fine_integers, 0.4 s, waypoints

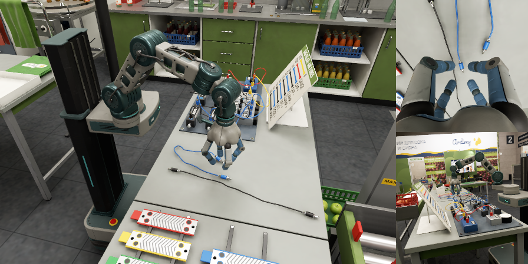R 527 -313 937, 0 0 -100, 94 34 0, 47, tips 0 -34 157, 31 0 156, 0 32 156, -33 0 157. Base. Camera 564 -1046 1584, -13 80 -59, 99 16 -1
52714,-31289,93723,18025,25692,35,4655,0,-3390,15686,3116,0,15648,0,3165,15649,-3301,0,15684,0,0,0

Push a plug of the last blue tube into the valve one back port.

52567,-31351,94350,18044,25728,15,3771,0,-2882,15609,2292,0,15515,0,2339,15517,-2519,0,15489,2,-1,1
